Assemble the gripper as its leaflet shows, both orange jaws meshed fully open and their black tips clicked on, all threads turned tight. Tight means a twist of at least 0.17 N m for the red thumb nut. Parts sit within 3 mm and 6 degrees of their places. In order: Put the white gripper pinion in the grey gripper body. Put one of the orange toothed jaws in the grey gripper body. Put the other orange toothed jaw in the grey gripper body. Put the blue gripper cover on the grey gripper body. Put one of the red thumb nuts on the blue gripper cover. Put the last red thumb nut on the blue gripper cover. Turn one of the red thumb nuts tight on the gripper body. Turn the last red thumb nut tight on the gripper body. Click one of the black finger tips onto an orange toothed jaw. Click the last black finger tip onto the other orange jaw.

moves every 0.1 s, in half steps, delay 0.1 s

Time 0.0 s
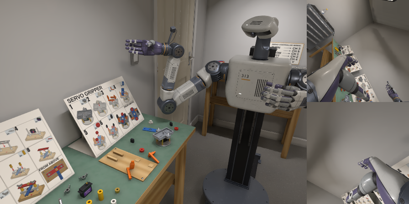C523 R480532494443484420419497558096t515488623i521606624m504606625r487607622l472604602e517623523 L602562420417483554553508584096t515512623i521394624m504394625r487393622l472396602e717627421

hold
R500496500 L500498500
R500488500e500488500 L500488500e500488500
R500476500e500476500 L500476500e500476500
R500464500e502464500 L500462500e500462500
R500454502e498454498 L500454502e498456498
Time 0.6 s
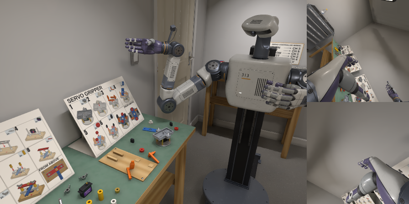C523 R480529494443484420419497558096t515488623i521606624m504606625r487607622l472604602e517620523 L602560420417483554553508584096t515512623i521394624m504394625r487393622l472396602e717625420

R500442500e493442497 L500442500e495450495
R500444500e494442499 L500444500e495450495
R500450500e498448498 L500448500e498452498
R500456500e500456500 L500456500e500454500
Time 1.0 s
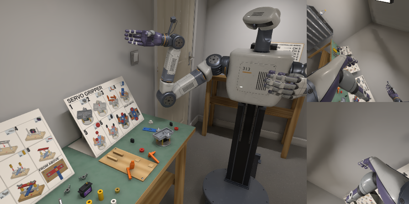C523 R480519494443484420419497558096t515488623i521606624m504606625r487607622l472604602e516610522 L602549420417483554553508584096t515512623i521394624m504394625r487393622l472396602e716615419

R500458500e502458500 L500458500e502456502
R500456500e500456500 L500456500e500456502
R500454500e500454500 L500454500e500456500
R500456500e500456500 L500456500e500456502
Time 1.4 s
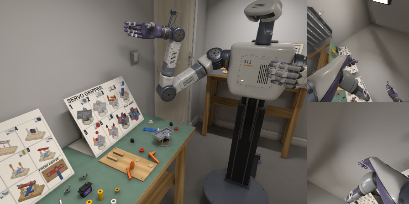C523 R480510494443484420419497558096t515488623i521606624m504606625r487607622l472604602e516601522 L602541420417483554553508584096t515512623i521394624m504394625r487393622l472396602e716607420

R500456500e500456500 L500456500e500456502
R500456500e502456500 L500456500e502454502
R500452500e500454500 L500454500e500452500
R500452500e500452500 L500452500e500452500
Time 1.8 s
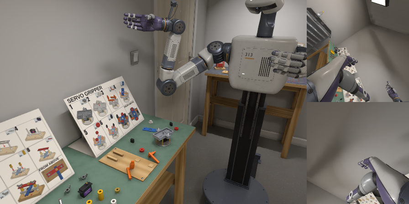C523 R480501494443484420419497558096t515488623i521606624m504606625r487607622l472604602e516592522 L602532420417483554553508584096t515512623i521394624m504394625r487393622l472396602e716598420

R500454500e500454502 L500452500e500452500
R500456500e500456502 L500454500e500454500
R500456500e500456500 L500456500e500456500
R500458500e502458500 L500460500e502458502
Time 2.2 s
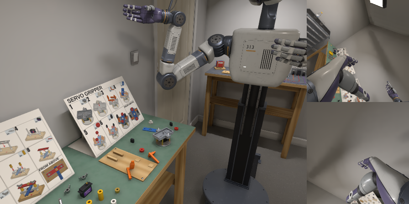C523 R480492494443484420419497558096t515488623i521606624m504606625r487607622l472604602e516583522 L602522420417483554553508584096t515512623i521394624m504394625r487393622l472396602e716588420

R500466500e507468503 L500466500e505460507
R500478500e507480505 L500480500e507470507
hold
hold
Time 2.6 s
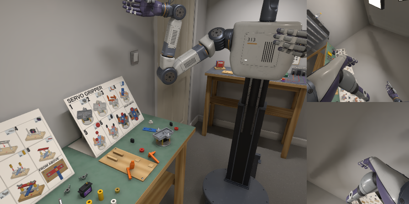C523 R480485494443484420419497558096t515488623i521606624m504606625r487607622l472604602e517577523 L602516420417483554553508584096t515512623i521394624m504394625r487393622l472396602e717581421

hold
hold
L500498500
hold
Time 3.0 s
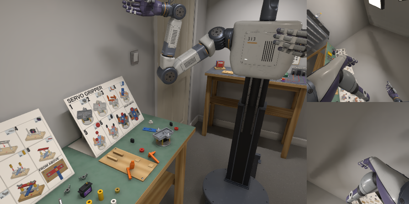C523 R480485494443484420419497558096t515488623i521606624m504606625r487607622l472604602e517577523 L602516420417483554553508584096t515512623i521394624m504394625r487393622l472396602e717580421

R504506499508494497500 L504506499493504493500
R508516499519484493500 L510520496481508481500
R514526498529476489500 L517534493473510474500
R519532495531474491500 L523546492471512474500
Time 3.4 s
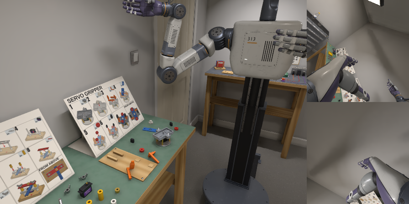C523 R480487494446490416416496555096t515488623i521606624m504606625r487607622l472604602e517576524 L602518420418490556556510583096t515512623i521394624m504394625r487393622l472396602e722575419

R521538492531474493500 L525554494472512476500
R523544490532474495500 L525560492470514477500
R523548490532474495500 L525562494470514477500
R523550490532474497500e500510535 L525564492468514479500
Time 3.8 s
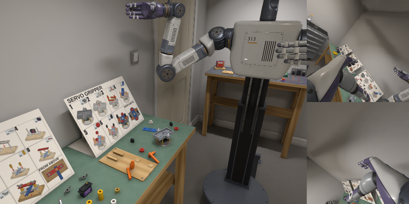C523 R485495492462511408408491538096t515488623i521606624m504606625r487607622l472604602e515575528 L607529419423515562564515575096t515512623i521394624m504394625r487393622l472396602e731566420

R525550490530474499500e501512553 L527564493468512481500
R525550490531474501500e503512564 L527564493468514481500
R525550490529474501500e505512564 L526564496469514483500
R525550490529472503500e509512563 L526564496469514485500
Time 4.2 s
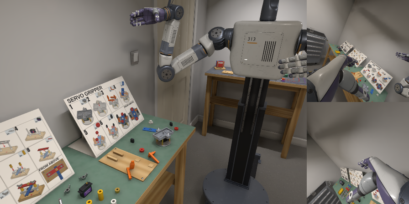C523 R491506490478530407403486519096t515488623i521606624m504606625r487607622l472604602e516577536 L613542418432538563573521566096t515512623i521394624m504394625r487393622l472396602e735566423

R524550488527472506500e511512563 L526566496469514485500
R524548486525472506500e514510560 L525564494467514487500
R524550488526474508500e515510556 L525564494468514489500
R524550488524474508500e515512544 L526564496468514489500
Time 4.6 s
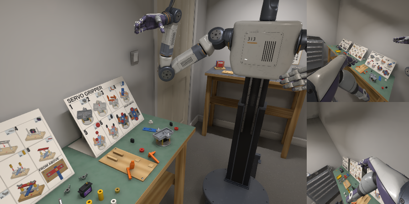C523 R496516488494547412402482497096t515488623i521606624m504606625r487607622l472604602e518580549 L618556417443557559581526553096t515512623i521394624m504394625r487393622l472396602e738567426

R526550487522474511500 L526566498470514491500
R526550487522472511500 L526566496470514493500
R526550486520472513500 L527566493470514493500
R526550486520472513500 L528566495470514493500
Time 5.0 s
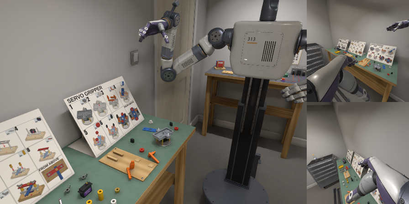C523 R502527486505560420406477476096t515488623i521606624m504606625r487607622l472604602e521583555 L624569416452572550587531539096t515512623i521394624m504394625r487393622l472396602e741568429

R526552487518474513500 L526566496471514495500
R526552487518474513500 L526566498471514497500
R526552487516472513500 L528568497471514499500
R528552485515472516500 L528568497473516498500
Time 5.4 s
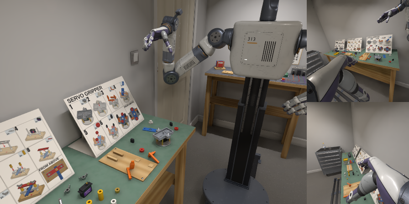C523 R507537484513571431414473456096t515488623i521606624m504606625r487607622l472604602e526588557 L629583414458582539591534524096t515512623i521394624m504394625r487393622l472396602e744569433

R528552487513472516500 L528568495474516500500
R528552487513472516500 L528566495474516500500
R519536491508480511500 L520548497480510501500
R509518494503490506500
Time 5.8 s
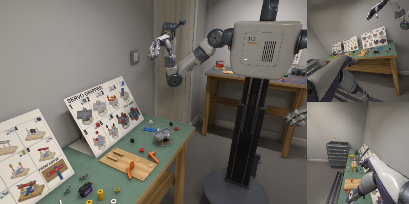C523 R513548481518579441427470438096t515488623i521606624m504606625r487607622l472604602e531593559 L635596413462588528592538508096t515512623i521394624m504394625r487393622l472396602e746571439

L502504500
hold
hold
R512520496505490505500 L508520499490506500500
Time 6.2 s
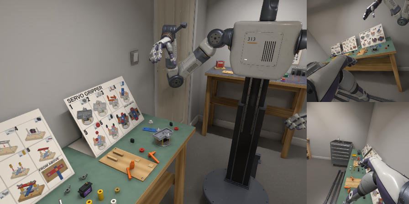C523 R514550481518580443431469435096t515488623i521606624m504606625r487607622l472604602e533594559 L636599413462589524592538504096t515512623i521394624m504394625r487393622l472396602e747572440

R521540490508478513500 L516540499482512501500
R528552487509472517500 L520548499476516504500
R528552487507472515500 L518542499477516506500
R528552487507472515500 L516534499477516506500
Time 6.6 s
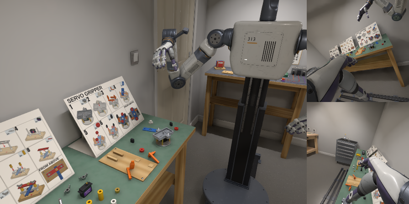C523 R518558479519584449443467424096t515488623i521606624m504606625r487607622l472604602e536596561 L639606412462591517591540492096t515512623i521394624m504394625r487393622l472396602e747574443

R528554487505470515500 L512528500479516506500
R529552489505470515500 L506516499486510502500
R529554489503472516500e537520506
R528552487503472516500
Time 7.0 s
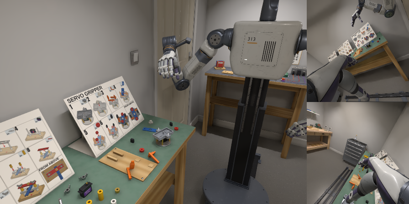C523 R524568477519588456463465414096t515488623i521606624m504606625r487607622l472604602e542600563 L641611412460591509589541480096t515512623i521394624m504394625r487393622l472396602e747577446

R528554487500470514500
R528554487500470514500
R529554489500470512500
R529552489500472512500
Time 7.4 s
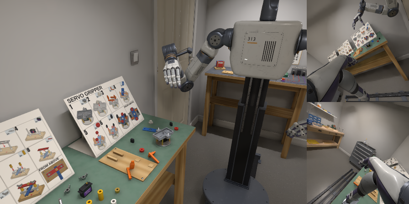C523 R529579475519590461485463408096t515488623i521606624m504606625r487607622l472604602e549603565 L641611412460591509589541480096t515512623i521394624m504394625r487393622l472396602e747576446

R529552489498472512500
R529554489498470511500
R529554489498470511500
R527554489496470511500e520508501
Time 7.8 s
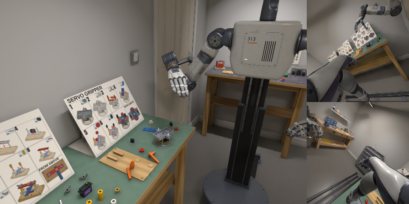C523 R535590473519591464507462408096t515488623i521606624m504606625r487607622l472604602e554605567 L641611412460591509589541480096t515512623i521394624m504394625r487393622l472396602e747576446

R527552489495470509500e518508497
R526550487495470509500
R525548490497470509500
R523544490497470507500
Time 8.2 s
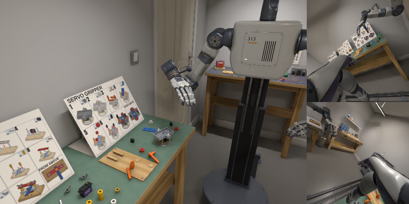C523 R540600470520591465528460413096t515488623i521606624m504606625r487607622l472604602e557606567 L641611412461591509589540480096t515512623i521394624m504394625r487393622l472396602e747576446

R519540493497470507500
R517534493495468505500
R513530494495468505500
R511524494495470505500
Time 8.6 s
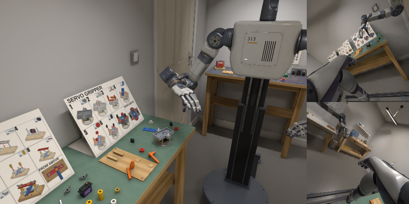C523 R544608469524591467547460422096t515488623i521606624m504606625r487607622l472604602e556606566 L641611412461591509589540480096t515512623i521394624m504394625r487393622l472396602e747576446

R509520494497472505500
R508512497498480502500
hold
hold
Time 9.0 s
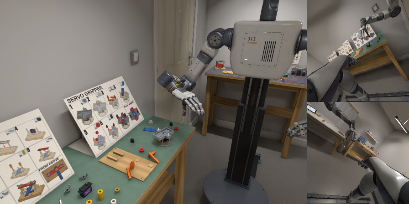C523 R546611468527591469560459431096t515488623i521606624m504606625r487607622l472604602e552605564 L641611412461591509589540480096t515512623i521394624m504394625r487393622l472396602e747576446

hold
B501500499
B503500494
L500500500 B505500487
B509500479
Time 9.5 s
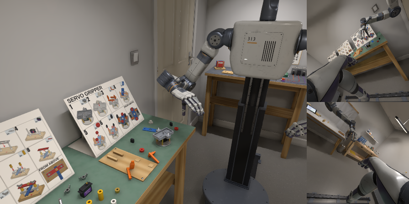C523 R545611469526591469560459431096t515488623i521606624m504606625r487607622l472604602e552605564 L639611411460591509589541479096t515512623i521394624m504394625r487393622l472396602e747576445

B512500473
R498502498 B516501466
B518501460
B522501454
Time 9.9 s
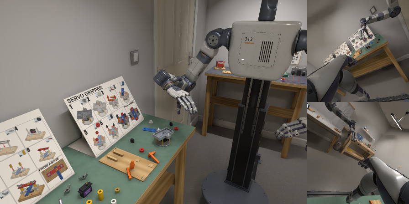C523 R538611473524591467553459426096t515488623i521606624m504606625r487607622l472604602e553605567 L627611407462591513587540471096t515512623i521394624m504394625r487393622l472396602e738576433

B525503448
B529505442
B532506437
B535508433
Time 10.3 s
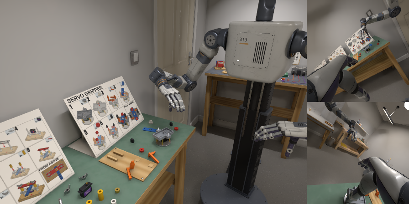C523 R526611480518591463541459418096t515488623i521606624m504606625r487607622l472604602e555605571 L603611402464591519581540458096t515512623i521394624m504394625r487393622l472396602e718576411

B537511429
B539514425
B541517421
B543520418
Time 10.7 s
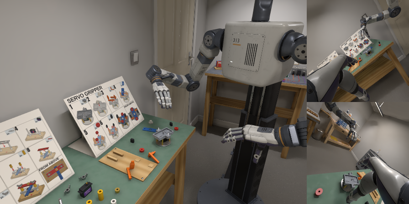C523 R513611490510591460523459412096t515488623i521606624m504606625r487607622l472604602e561605572 L572611397469592526570540442096t515512623i521394624m504394625r487393622l472396602e687576382

B544523416
B543527415
B541530414
B540533413
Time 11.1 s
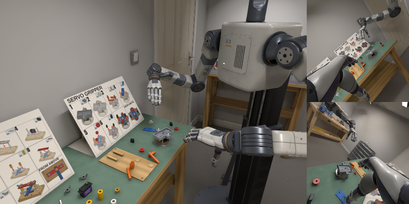C523 R504611500500591459500459409096t515488623i521606624m504606625r487607622l472604602e570605569 L538611395477592533554540426096t515512623i521394624m504394625r487393622l472396602e646576354

B538536413
B535538414
B532539415
B529539417
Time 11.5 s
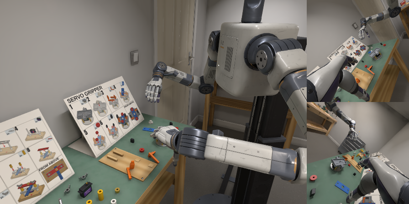C523 R502611509489591461477459412096t515488623i521606624m504606625r487607622l472604602e583605559 L508611399486591538533540415096t515512623i521394624m504394625r487393622l472396602e601576332

B525539419
B520537424
B517536426
B514535430
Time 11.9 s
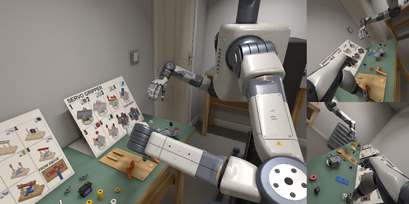C523 R506611516481591464457459420096t515488623i521606624m504606625r487607622l472604602e596605545 L487611407495591540512540409096t515512623i521394624m504394625r487393622l472396602e560576320

B511533434
B508529440
B506526446
B505523451
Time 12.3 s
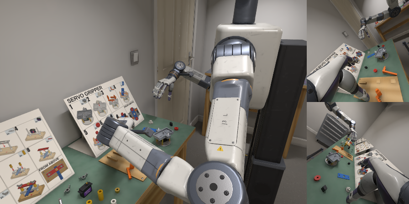C523 R515611519474591469442459429096t515488623i521606624m504606625r487607622l472604602e609605531 L475611416503591540495540409096t515512623i521394624m504394625r487393622l472396602e529576317

B503520456
B502517462
B501514469
B500511476
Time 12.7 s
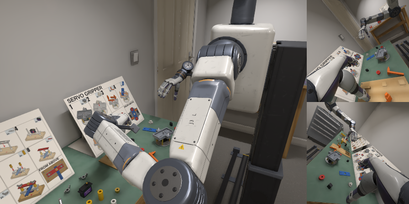C523 R522611521470591472434459437096t515488623i521606624m504606625r487607622l472604602e617605520 L470611423507591540484540410096t515512623i521394624m504394625r487393622l472396602e509576318

B500507483
B501504490
hold
hold
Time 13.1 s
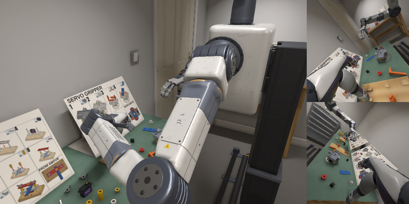C523 R525611521469591473431459440096t515488623i521606624m504606625r487607622l472604602e620605515 L468611426509591539480540411096t515512623i521394624m504394625r487393622l472396602e502576320

hold
hold
hold
hold
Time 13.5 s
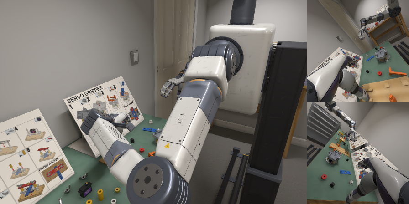C523 R525611521469591473431459440096t515488623i521606624m504606625r487607622l472604602e620605515 L468611426509591540480541411096t515512623i521394624m504394625r487393622l472396602e502576320

hold
Rm500497500r500499500
Ri498500500m500480497r500487501l500496502
Ri496500500m500452483r500460494l502476507
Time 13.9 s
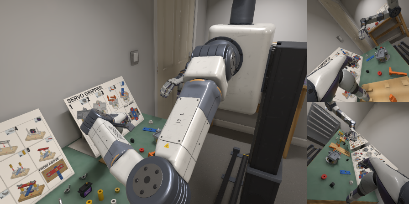C523 R525611521469591473431459440096t515488623i521606624m504604625r487606622l472604602e620605515 L468611426509591539480541411096t515512623i521394624m504394625r487393622l472396602e502576320

Ri495500500m502445459r502439468l506444494
Rm503462455r503450450l507440465
Ri498500500m502486468r502477457l504463454
Rr501496478l501492467
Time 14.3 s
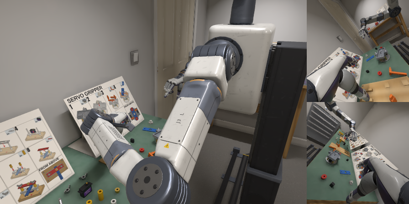C523 R525611521469591473431459440071t515488623i516604624m506545582r490540582l479540584e620605515 L468611426509591539480541411096t515512623i521394624m504394625r487393622l472396602e502576320

Rl500501486
Rt500502501i500498501r500500495l501501495
R491506497508494499500t500512501i500489501
R479512493519486495500i500489501
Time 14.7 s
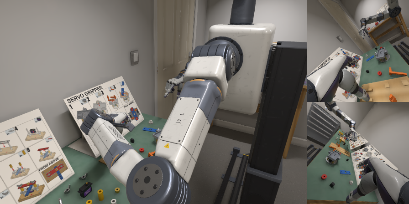C523 R525611521469591473431460440070t515489623i515604624m506544575r490540568l479539560e620605515 L468611426509591540480541411096t515512623i521394624m504394625r487393622l472396602e502576320

R462520490527480493500t500513501i500487501
R449526488527478493500i500487500
R441530486528478495500t500506499i500487500
R437532486526478498500t500509500i500489500
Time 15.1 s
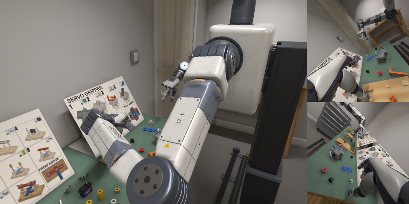C523 R517616519476596486439474425046t515503625i516585626m506544575r490540566l479539560e613604521 L468611426509591539480540411096t515512623i521394624m504394625r487393622l472396602e502576320

R435532485524478500500t500510500i500488500
R435532487522478500500t500509500i500488500
R437534486520478501500t500508500i500495500
R441538488518478501500t500509500i500495500
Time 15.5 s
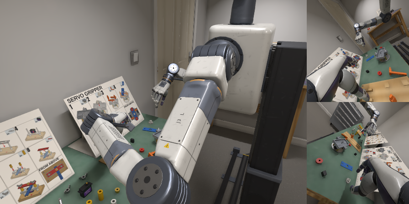C523 R505622517478598498451488414028t515514625i516571626m506544575r490540566l479539560e600604525 L468611426509591539480540411096t515512623i521394624m504394625r487393622l472396602e502576320

R449542488517478503500t500510500i499497500
R462544490517478503500t500506498i500490498m500500499l500500499
R476544492513480504500t500501500i500499500m500500499
R487544496509484503500t500502500m500499500
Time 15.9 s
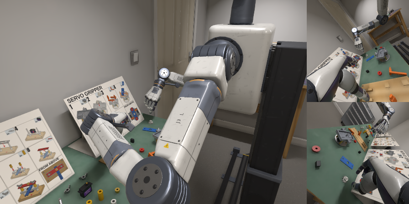C523 R495631515477597506465498406015t515524624i515564625m506544574r490540566l479539559e590603525 L468611426509591539480540411096t515512623i521394624m504394625r487393622l472396602e502576320

R496532499504490501500m500500501
R498516500
hold
hold
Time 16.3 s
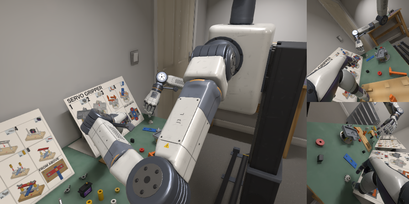C523 R494636515475597507471500404015t515525625i516567626m506544575r490540566l479539559e588603525 L468611426509591539480540411096t515512623i521394624m504394625r487393622l472396602e502576320

R500516500e500506490
R500532500
R500542500500498500500
R500538500
R500530500
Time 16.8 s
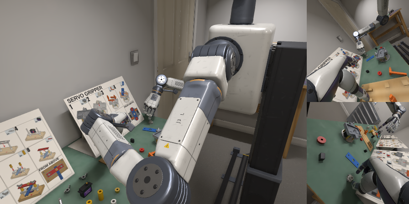C523 R494641515476597507471500404015t515526625i516567626m506544575r490540566l479539559e588604523 L468611426509591539480541411096t515512623i521394624m504394625r487393622l472396602e502576320

R500522500
R500512500
R500506500
hold
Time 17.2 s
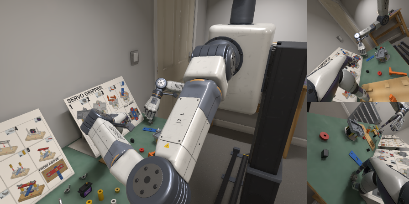C523 R494646515475597507472500404015t515526625i516567626m506544575r490540566l479539559e588605522 L468611426509591539480540411096t515512623i521394624m504394625r487393622l472396602e502576320

Rt500506500i500494500
hold
Rt500506500i500494500
Rt499505500i500494500
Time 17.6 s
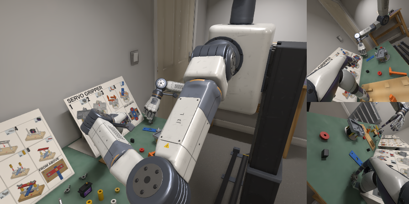C523 R494646515475597507472500404009t515530625i516563626m506544575r490540566l479539559e588605522 L468611426509591539480541411096t515512623i521394624m504394625r487393622l472396602e502576320

Rt499505500i500494500
Rt500505500i501493500
Rt501503499i501496499
Rt501507497i501492497m500500498r500501499
